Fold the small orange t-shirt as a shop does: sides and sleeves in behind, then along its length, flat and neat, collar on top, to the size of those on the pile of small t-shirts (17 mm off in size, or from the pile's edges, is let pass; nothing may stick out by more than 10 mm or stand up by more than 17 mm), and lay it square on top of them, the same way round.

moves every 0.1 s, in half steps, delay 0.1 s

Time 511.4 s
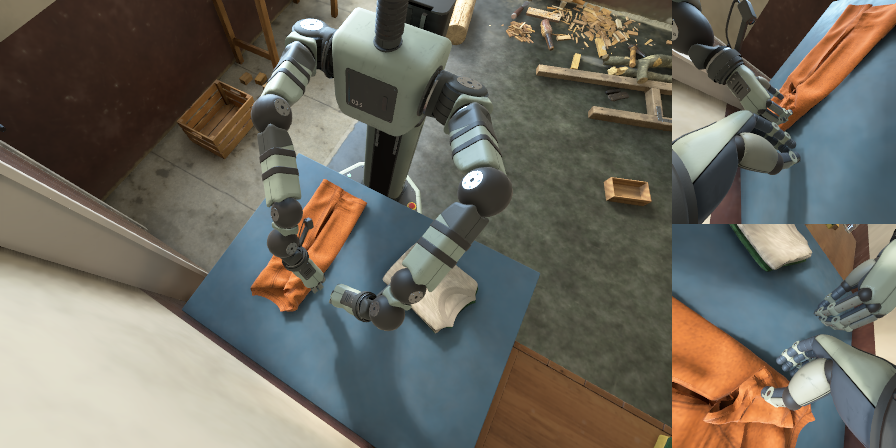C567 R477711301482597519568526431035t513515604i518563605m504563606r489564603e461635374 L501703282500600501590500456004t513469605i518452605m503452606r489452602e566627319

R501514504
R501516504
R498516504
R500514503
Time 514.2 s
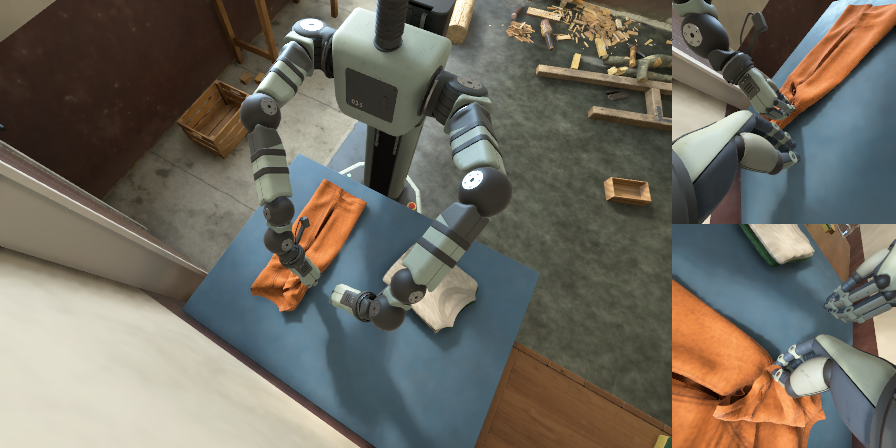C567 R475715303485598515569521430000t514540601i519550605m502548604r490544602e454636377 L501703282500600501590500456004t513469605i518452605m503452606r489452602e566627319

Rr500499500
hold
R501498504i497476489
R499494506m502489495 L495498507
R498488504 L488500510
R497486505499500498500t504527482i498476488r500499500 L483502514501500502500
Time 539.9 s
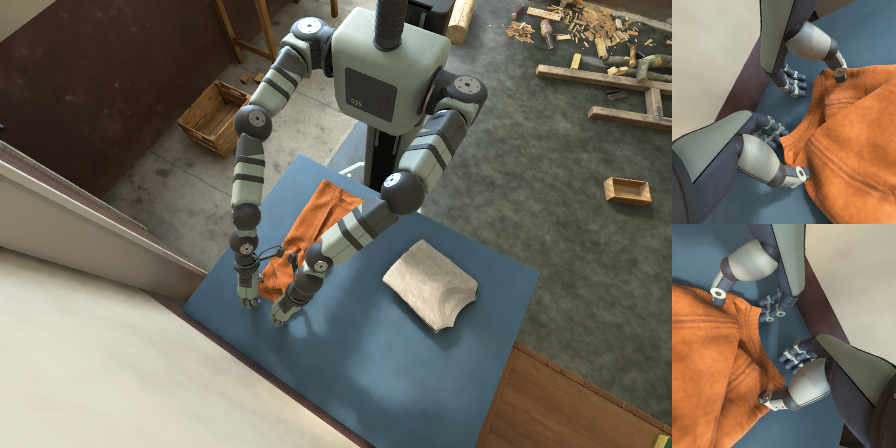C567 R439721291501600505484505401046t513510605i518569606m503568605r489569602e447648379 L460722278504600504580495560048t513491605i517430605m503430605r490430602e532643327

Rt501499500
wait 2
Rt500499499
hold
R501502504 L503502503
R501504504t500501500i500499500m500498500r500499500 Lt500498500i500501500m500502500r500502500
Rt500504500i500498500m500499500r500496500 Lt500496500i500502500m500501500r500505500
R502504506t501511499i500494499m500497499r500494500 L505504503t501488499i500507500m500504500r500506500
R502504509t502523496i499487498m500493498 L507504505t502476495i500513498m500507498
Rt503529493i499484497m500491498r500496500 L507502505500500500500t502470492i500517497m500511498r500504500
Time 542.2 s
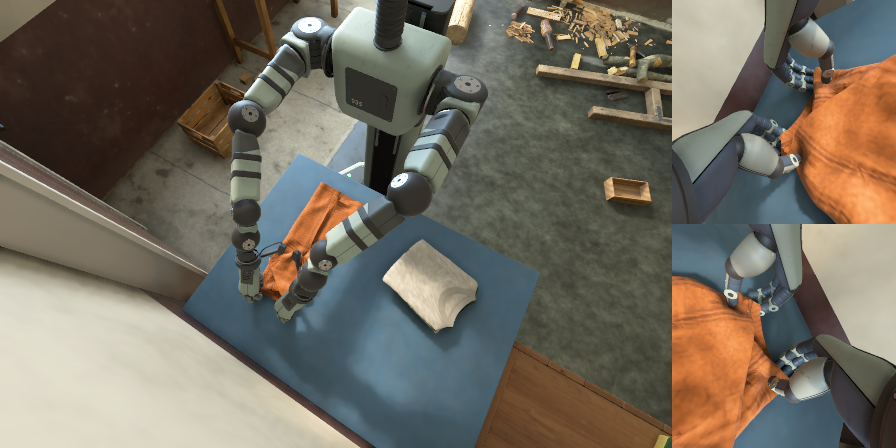C567 R439722293500600503484503401011t513531603i518554605m503555605r490553602e443646381 L462722280503600503580496560014t513472604i518446605m503445605r490445602e535641326

Rt504528483i499483492m501490496r500498500 L505502503t505469483i499519492m501511496
R501504507i499483493 Lt504473484i499518492
Ri499482492m500492497r500499500 L504502505498500501500m500508497r500502500
R501504507t504526484i499481492m500491497r500498500 L504502505t504473483i499520491m500509496r500502500
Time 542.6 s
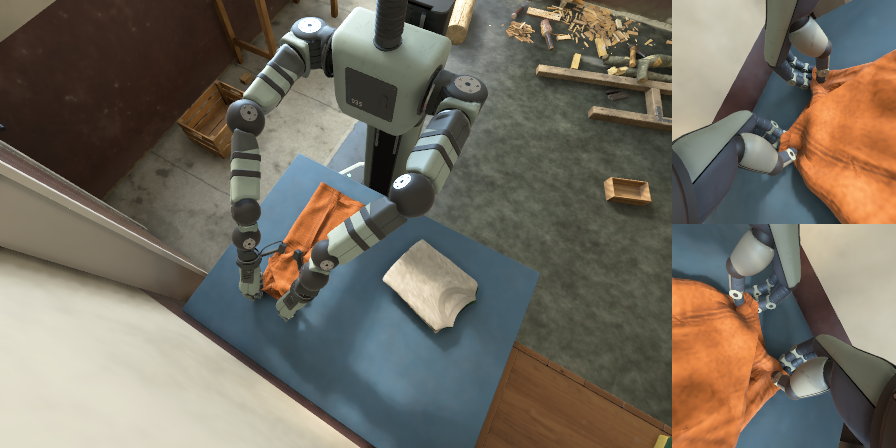C567 R439722294500600503484503401000t514538601i517550604m504551604r489549602e442646382 L463722280503600503580496560000t514463601i518450604m504450604r490451602e536641325

R501504507t504526483 L505502506m500509496r500502500
R500504510t504527483i498480491r500498500 Lt504473482m501509496r500502500
Rt503527483i493483492m500489495r500498500 L504502502i500522490
Ri493482492r500498500 L504502502m501509496
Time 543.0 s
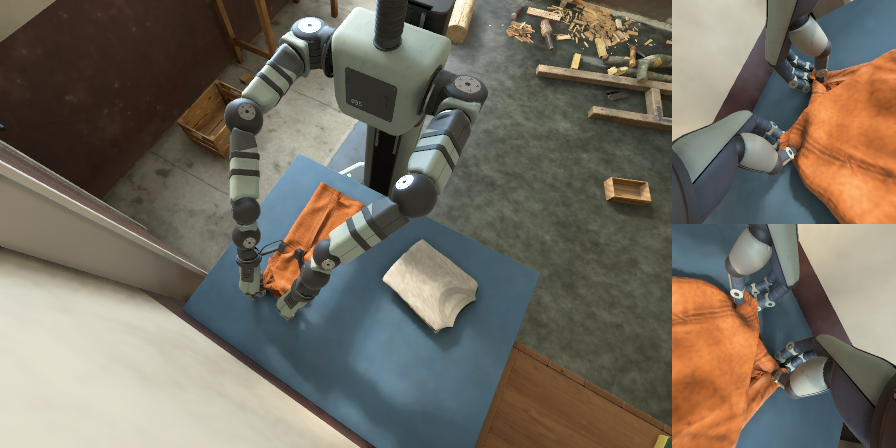C567 R439722295500600503484503401000t515539601i524548604m504551605r489548602e441645382 L463722281502600502580497560000t513462601i516449604m503451604r490453602e537641325

Ri497480491r500498500 Lt505473482r500501500
Ri500479490
Ri498479490m500488495 Lt504472482m500510496
hold
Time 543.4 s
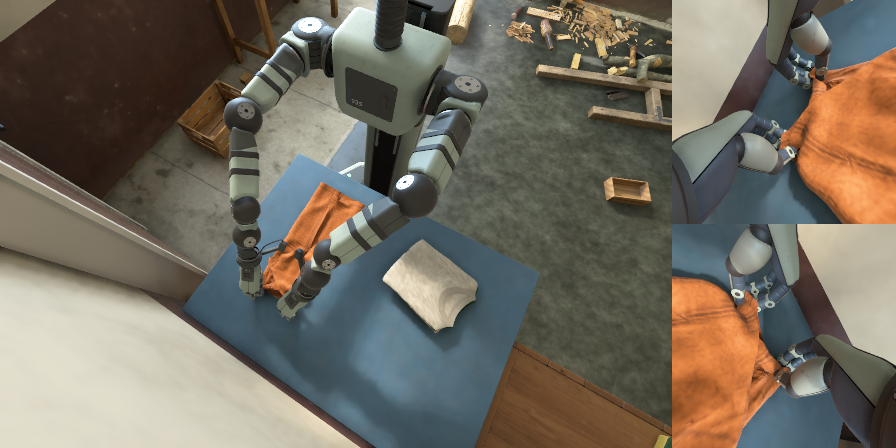C567 R439722295500600503484503401000t512541600i519550605m504551605r489547603e441645382 L463722281502600502580497560000t514462601i518450605m504451604r490454602e537640325

hold
Rt507526483i499478490 Li498522490r500501500
hold
R501500507r500498500 L504498505500500500500
R503496510498500501500 L506494508
R506490513m502488495 L509488511498500501500i498523490
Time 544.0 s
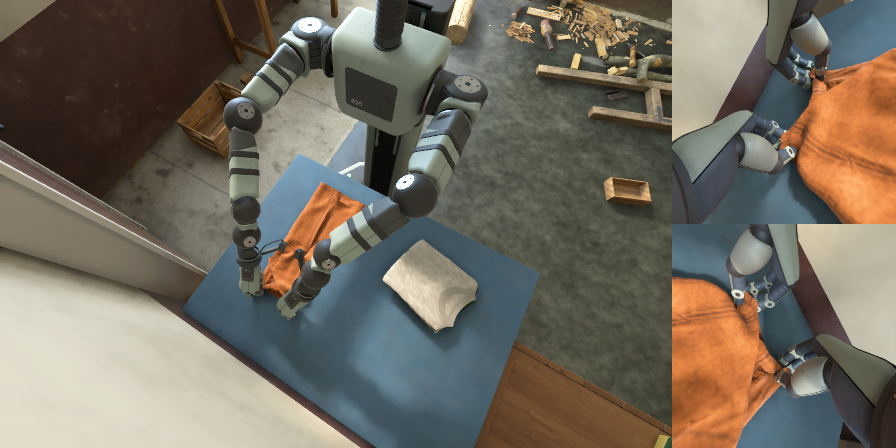C567 R439722295500600503484503401000t512541601i519550605m502550605r489546603e441645382 L463722281502600502580497560000t514462602i518450605m504451604r490455602e538640324

R505482516497502500500 L510482512
R507476518i497478489 L510478512497500503500t504471481i498523489
R507474518497500500500t506527482e483488514 L511476514m500510496r500501500
R509476518m501488494e484492513 L511476514500500503500
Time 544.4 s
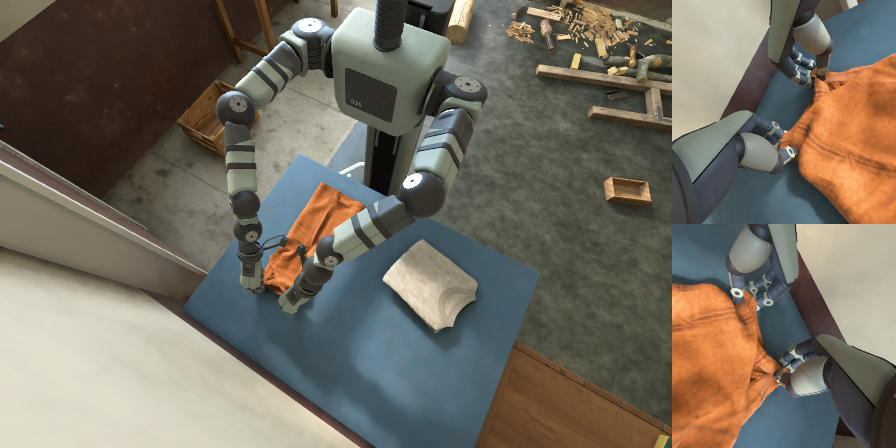C567 R440719297500600502484502401000t512541601i519550605m503550605r489545603e437641385 L465719283501600501580499560000t514463602i518450605m504452604r490456602e541637323

R508476519497500500500i497477489r500498499 L511476514500500503500t504470481
R509476521 L513476516497500503500i498523489e522486495
R512472521496500501500 L514474520497500503500m500510495e521488494
R513472523496500501500 L516472523497500503500i498524488r500501500
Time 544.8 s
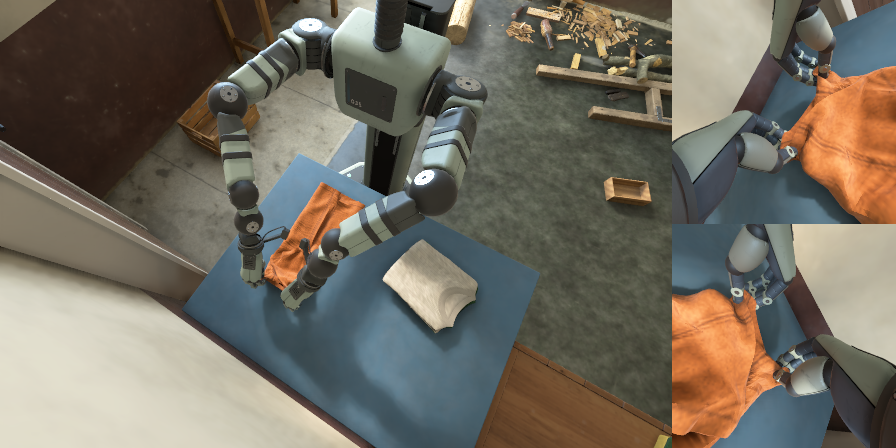C567 R442714301500600500484500401000t512541601i519550605m504550605r489545602e433638389 L467714286499600500580501560000t514462602i518450606m504452604r490456602e545632322

R514470527496500501500 L517468525498500504500t504470480
R515470531496500501500 L517468527498500504500m501510495
R518466532 L520466528497500503500i498525488
R519464533497500500500 L521466532497500503500
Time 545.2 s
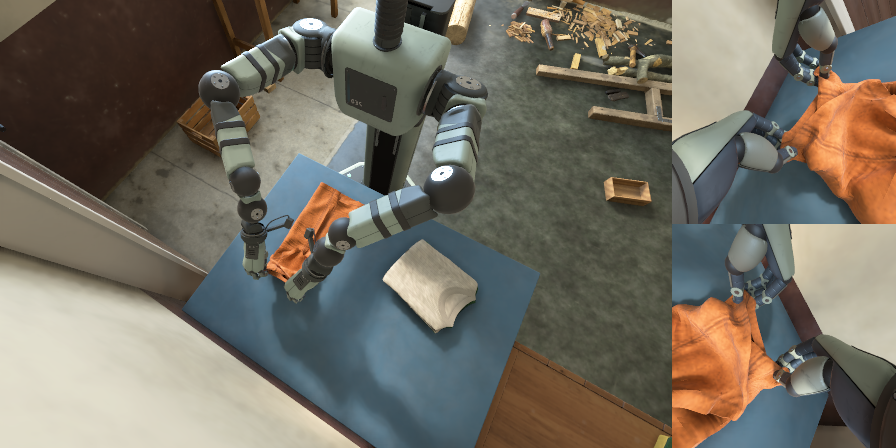C567 R445708305499600496484496401000t512541601i519550605m504550605r489544602e429633393 L470708290497600498580504560000t514462602i518450606m503453604r490457602e551627321

R519464533496500501500 L522466531498500504500
R519464533496500501500 L521466532498500504500t504469480
R519466533497500500500 L521464532m501510495
R518466535497500500500 L521464532497500503500
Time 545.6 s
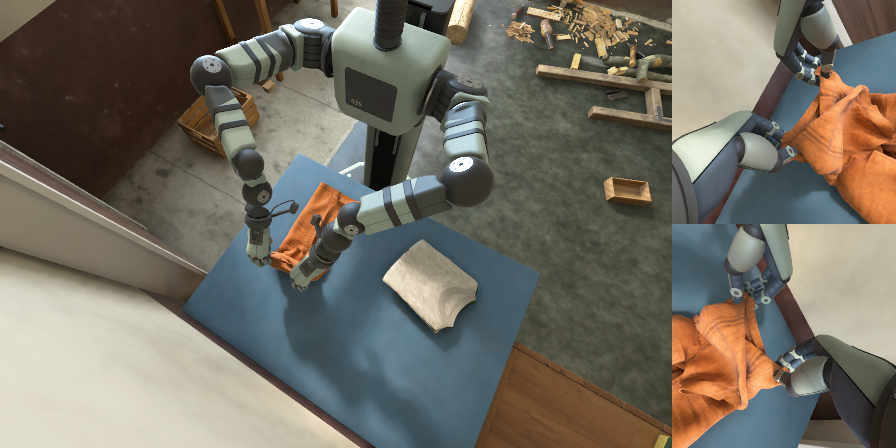C567 R449700312499600493484493401000t512541601i519550605m504550605r489544602e426628398 L474701296494600496580507560000t514462602i518450606m503453604r490457602e558621322

R518468532496500501500 L519466531497500503500
R518468532496500501500e491488518 L521470529498500504500r500501500
R518470529496500501500 L518470529498500504500m502511495
R514474527 L517474525
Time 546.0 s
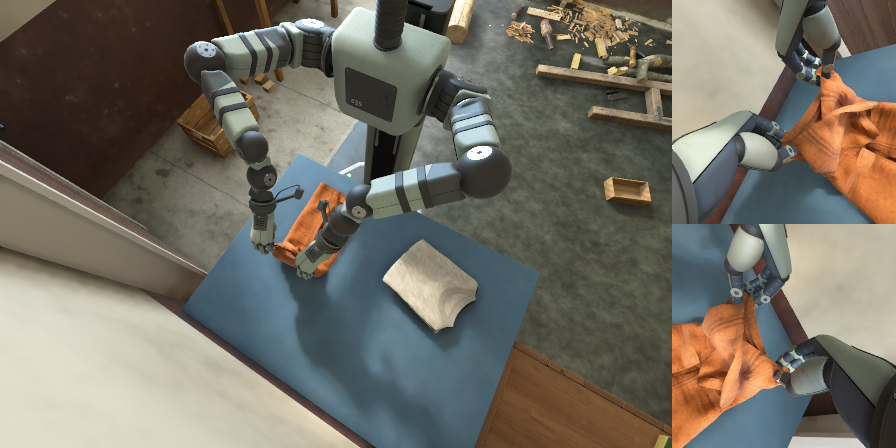C567 R453694318498599490484490402000t512541601i519550605m504550605r489544602e424624403 L477695303492599494580510560000t514462602i518449606m502453604r490458602e563616323

R514476524497500500500 L516476523497500503500
R512478521496500501500 L514478520497500503500
R509482518496500501500 L511482517498500504500
R507490512 L506488511
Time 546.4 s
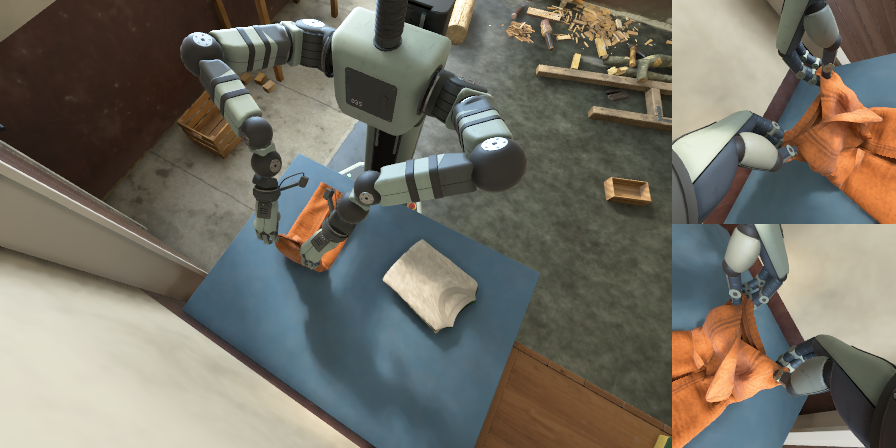C567 R455689323498599487484487402000t512541601i519550605m504550605r489544602e423621406 L480690307490599492579513559000t515462602i519449606m505453605r490458602e567613325

hold
hold
R498498501
hold
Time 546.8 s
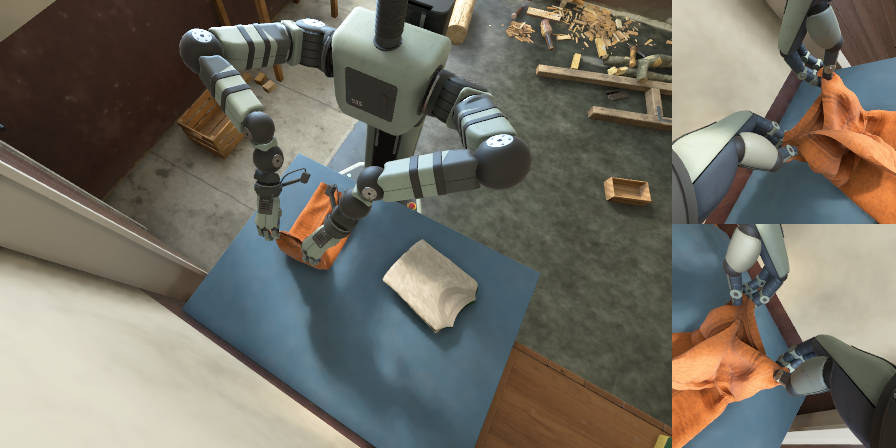C567 R456688324498599486484486402000t512541601i519550605m504550605r489544602e423620407 L481688308488599492579514559000t515462602i519449606m505453604r490458602e568612325

hold
hold
hold
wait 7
R501494507499498498500 L502490509499496498500e494498502
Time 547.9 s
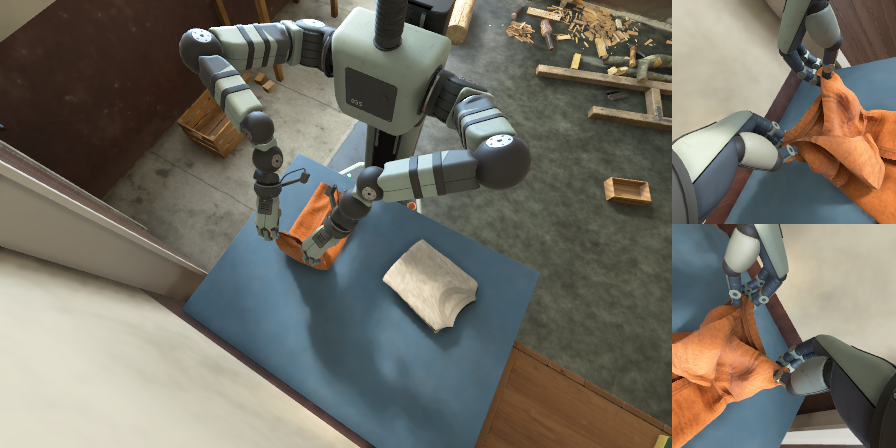C567 R456687324498599486484486402000t512541601i519550605m504550605r489544602e423620407 L481688308489599492579514559000t515462602i519449606m505454604r490458602e568612325

R501486514497494497500 L503482516496494495500e486488508
R501480520496492495500 L503472523496492495500
R499476524498492494500 L503468529496492495500
R500474526498494494500 L504466530498492494500
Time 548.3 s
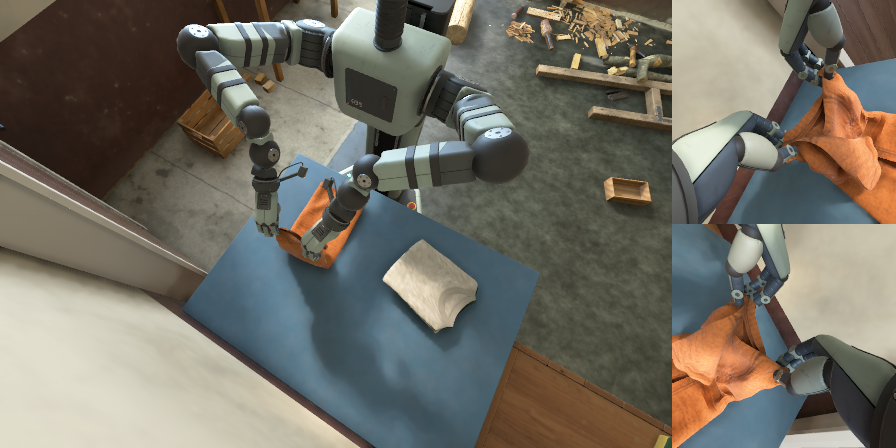C567 R456685326501599485488485402000t512541601i519550605m504550605r489544602e421620411 L481685311491599490577513562000t515462602i519449606m505454604r490458602e566609327

R500474526498494494500 L504464530498492494500
R499476524496492495500 L504466530496492495500
R498480522497492497500 L502470532496492495500
R495484519499492496500 L499476531498494494500
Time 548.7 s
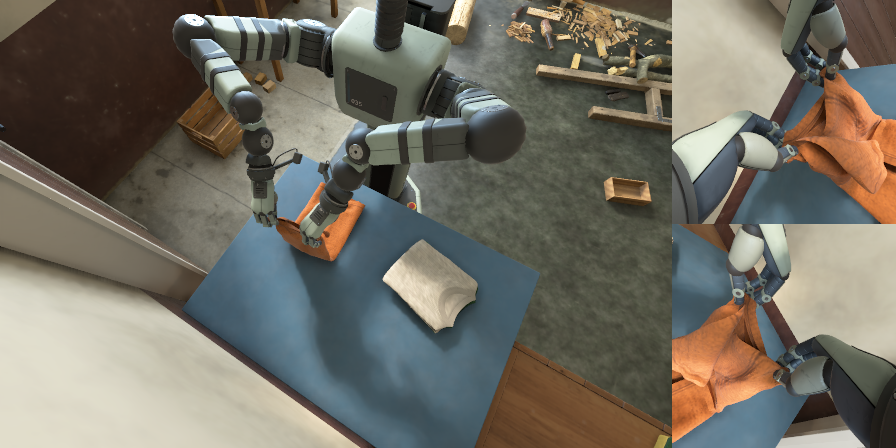C567 R456680331505598483492483402000t512541601i519550605m504550605r489544602e418619418 L482678317496599488574512566000t516462602i519449606m505454604r490458602e563602332

R493488516498492494500 L497482528498492494500
R490494513498490494500 L494488525498490494500
R488500510499488493500 L492492525498486494500
R483504508498486491500 L489494524499484493500
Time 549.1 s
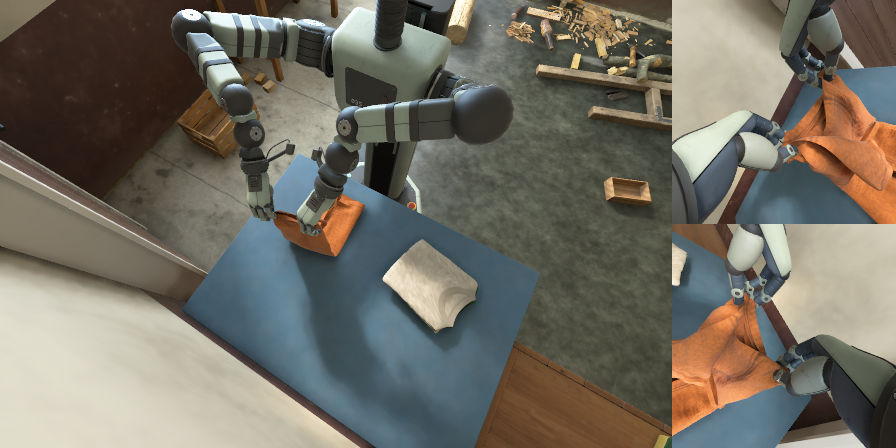C567 R454678334510598482498482402000t512541601i519550605m504550605r489544602e415621424 L481675323501599486570510571000t516462602i519449606m505455604r490458602e557597337

R482506509498484491500 L486494527498484491500
R480508511497484493500 L484496528498486491500
R480510511498486494500 L483496529497486493500
R482512509499486493500 L481496528498484494500
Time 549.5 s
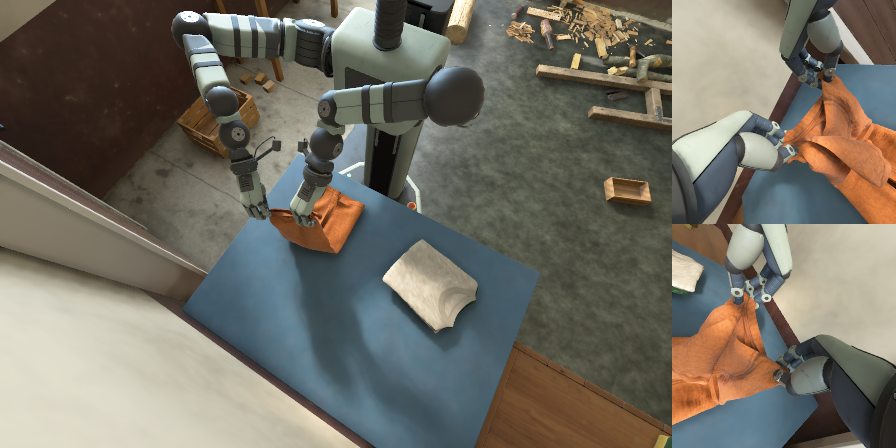C567 R450680336518597482508480402000t512541601i519550605m504550605r489544602e411625430 L477674328508599486562506578000t516462602i519449606m505455604r490458602e546594344

R482510509498484491500 L482496525499484493500i497526487e448492550
R482510509498484491500 L483496524498486491500
R482512509499486493500 L482496525497486493500e452508536
R485510507498486494500 L483496524498484494500
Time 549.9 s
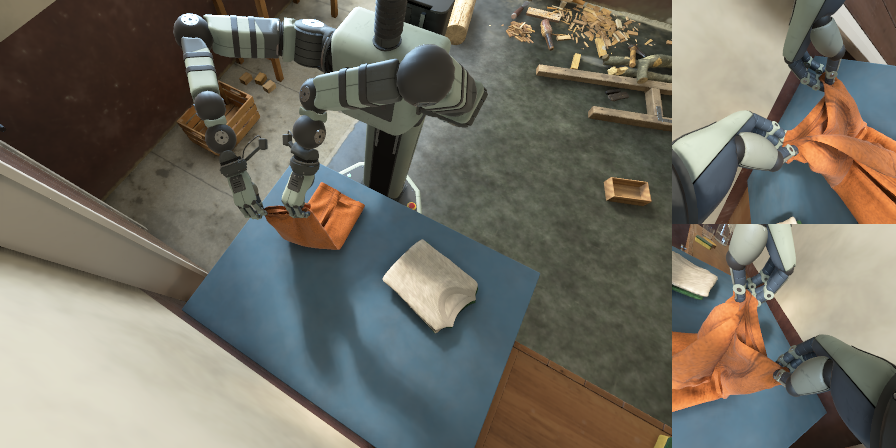C567 R446682338526595484518479404000t512541601i519550605m504550605r489544602e409630435 L473673333515598485554504584000t516462602i519449606m505455604r490458602e536593354

R487510506497484493500 L487498518499484493500
R489508506498484491500 L488498514498486491500
R492506506499486493500 L493498513498486491500e462520520
R495502504 L498498510
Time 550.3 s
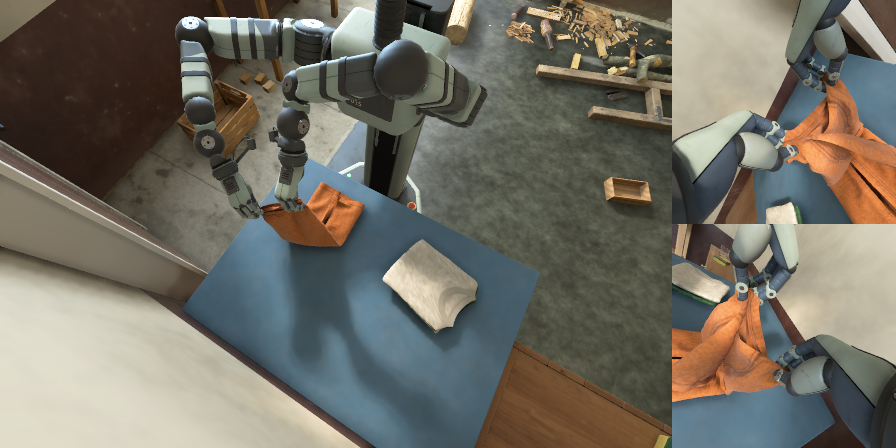C567 R443684339533593486527476407000t512541601i519550605m504550605r489544602e408633437 L470673337522596486545503589000t516462602i519449606m505455604r490458602e527596361

hold
R503498500500500500500
hold
hold
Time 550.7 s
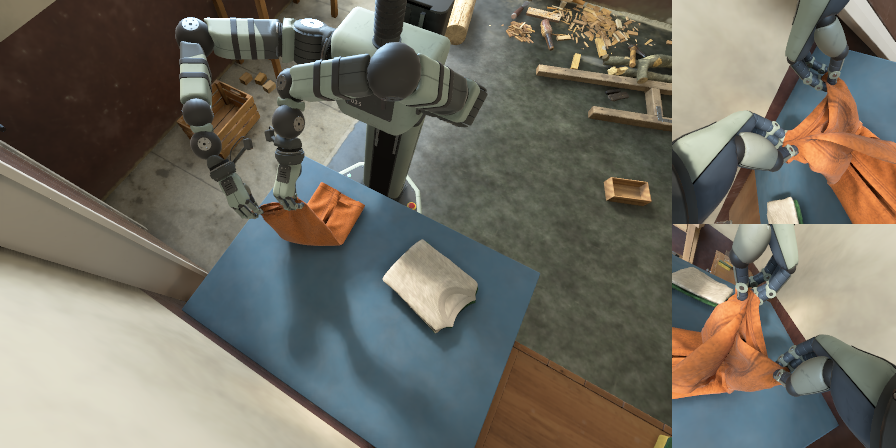C567 R443684339534593486528476407000t512541601i519550605m504550605r489544602e408633437 L469673338524596487543502590000t516462602i519449606m505455604r490458602e525597362

hold
hold
hold
hold
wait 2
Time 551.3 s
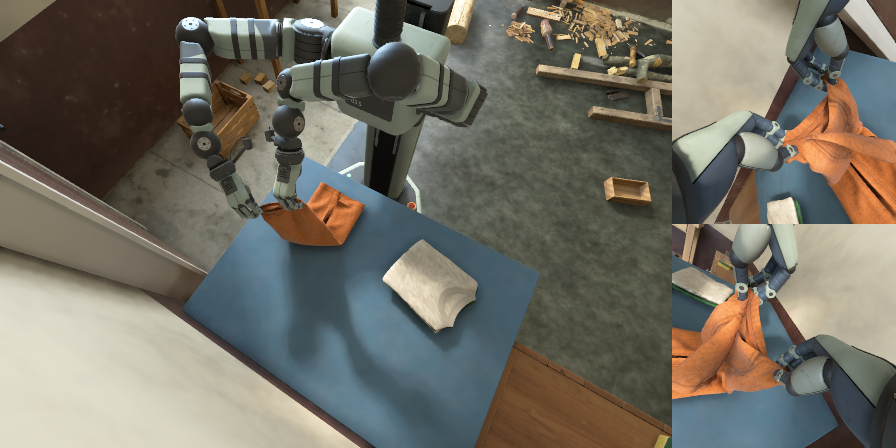C567 R443684339534593486528476407000t512541601i519550605m504550605r489544602e408633437 L469673338524596486543502590000t516462602i519449606m505455604r490458602e525597362

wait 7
L503498500
R500500497 L502498496 B498500500
R498500491 L498498491 B495500500
R496498485 L496498485 B492499500
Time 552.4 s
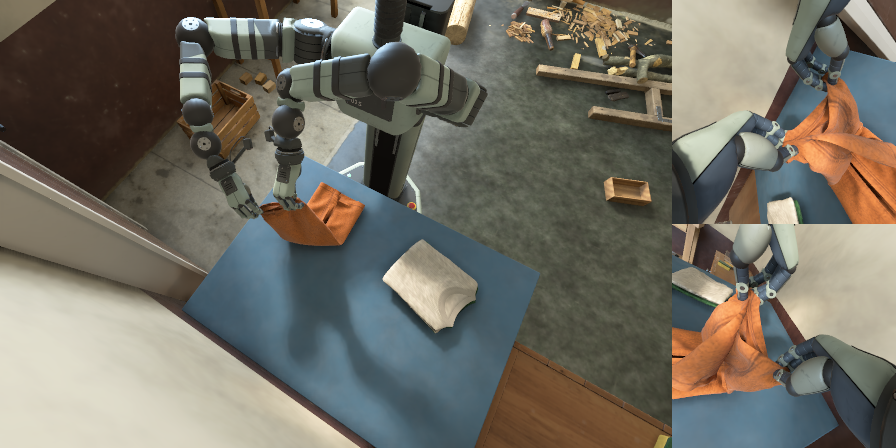C567 R443684339534593486528476407000t512541601i519550605m504550605r489544602e408633437 L469673338524596486543502590000t516462602i519449606m505455604r490458602e525597362

R493498482e502506478 L495496484 B489499500
R489498480e502506478 L493496482 B487499500
R489500480e504502476 L492498481 B486499500
R495498481e504500479 L494500479 B488499500
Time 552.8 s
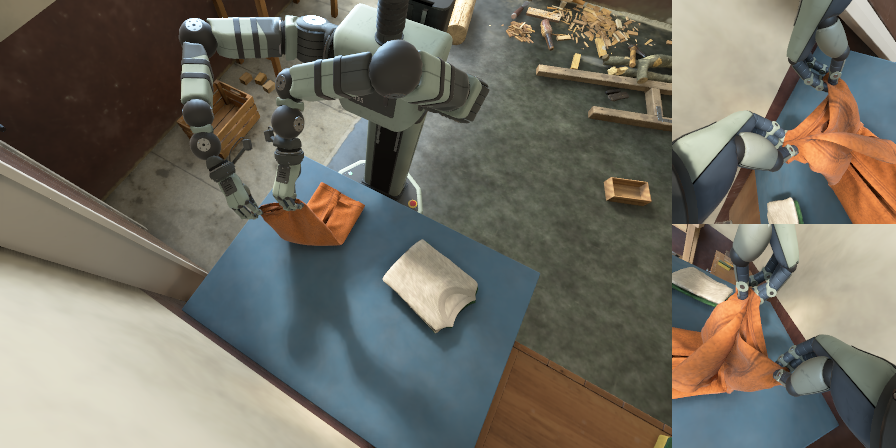C567 R442684339534593486528476407000t512541601i519550605m504550605r489544602e411634437 L469673338524596486543502590000t516462602i519449606m505455604r490458602e526598365

R495500484e503502482 L495500484 B491500500
R497500490 L497498490 B494500500
hold
hold
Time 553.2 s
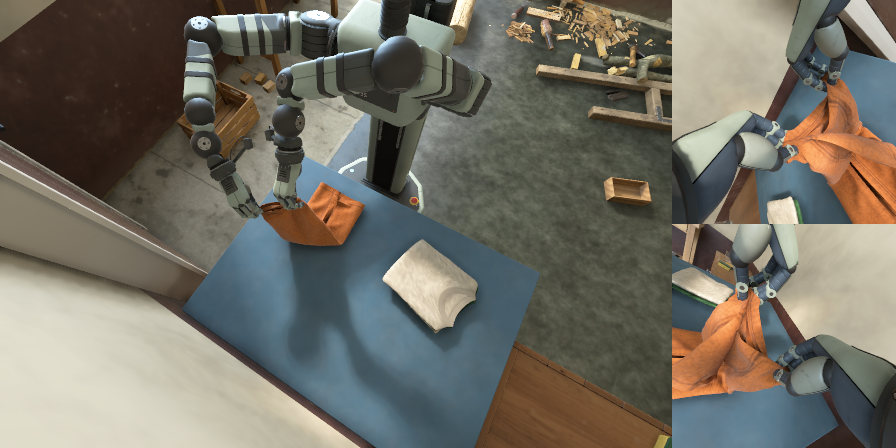C567 R443684339534593486528476407000t512541601i519550605m504550605r489544602e413634437 L469673338524596486543502590000t516462602i519449606m505455604r490458602e527600368

R501498502 L504498502
hold
hold
hold
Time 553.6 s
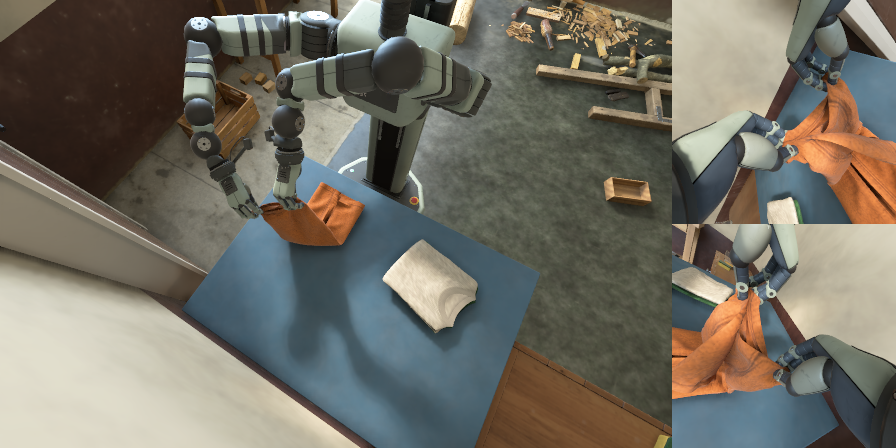C567 R443684339534593486528476407000t512541601i519550605m504550605r489544602e413634437 L469673338524596486543502590000t516462602i519449606m505455604r490458602e527600368

hold
hold
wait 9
R505500506500502503500 L505500509500504503500
R506502513499504506500 L507504518499508506500e510488502
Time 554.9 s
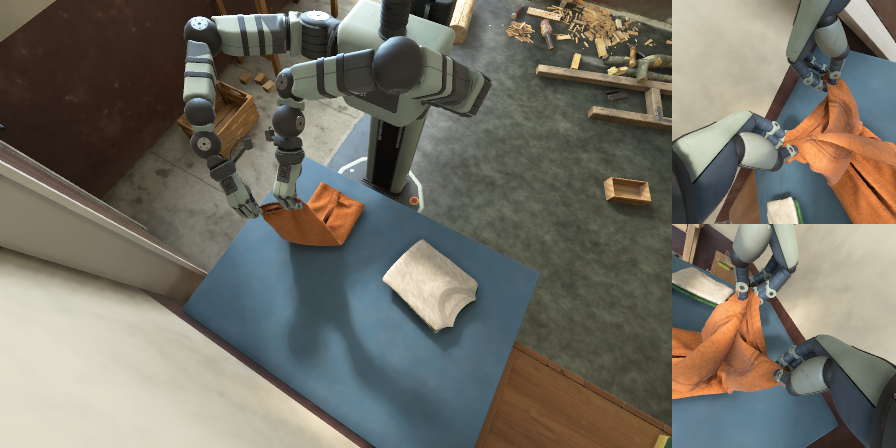C567 R443684339534593486528476407000t512541601i519550605m504550605r489544602e413634437 L469673338524596486543502590000t516462602i519449606m505455604r490458602e527600368

R507504518499506506500 L509506524501510507500e513482507
R508504522499506506500 L511506530499510506500
R507506525501506507500 L511506532499510506500
R507508525501504507500 L509508534499510506500
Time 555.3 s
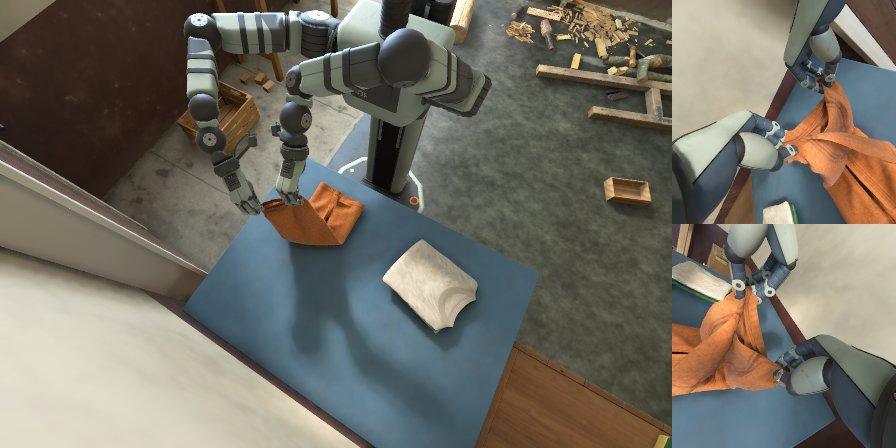C567 R444685342530594485526476406000t512541601i519550605m504550605r489544602e413634441 L470674342519597485548504587000t516462602i519449606m505455604r490458602e530596369

R509508524499504506500 L509510531501510507500
R509508524499506506500 L511510530501508507500
R510508522501506507500 L513512528501508507500
R510510522501504507500 L514512530501510507500
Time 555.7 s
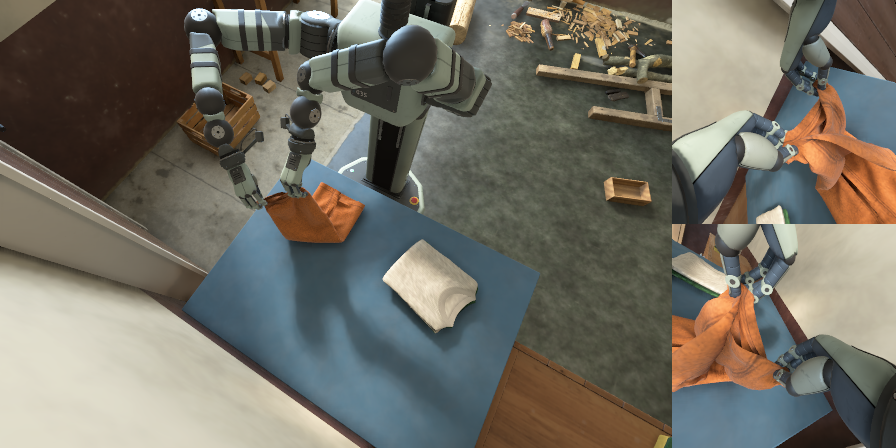C567 R445687347526595483523477405000t512541601i519550605m504550605r489544602e412634446 L471677349514598484554507584000t516462602i519449606m505455604r490458602e532595368

R510512522499504506500 L515516529502512506500
R510512522499504506500 L514516527502510506500
R512512524499504506500 L513518526502510506500
R510510522499504506500 L514516524499510506500
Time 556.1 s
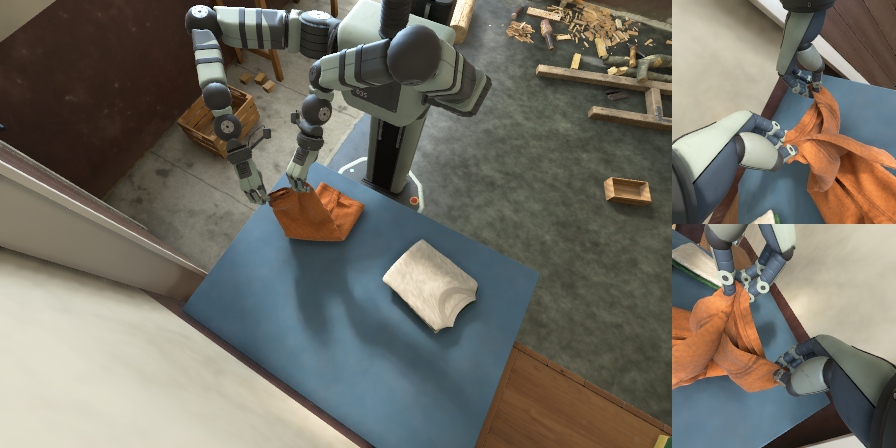C567 R446690352521596482521478405000t512541601i519550605m504550605r489544602e412634449 L473680354508598484560508580000t516462602i519449606m505455604r490458602e533595367

R509510518501506504500 L514514520501510504500
R508508514502506506500 L511510517502510506500
R506504508 L508504509
hold
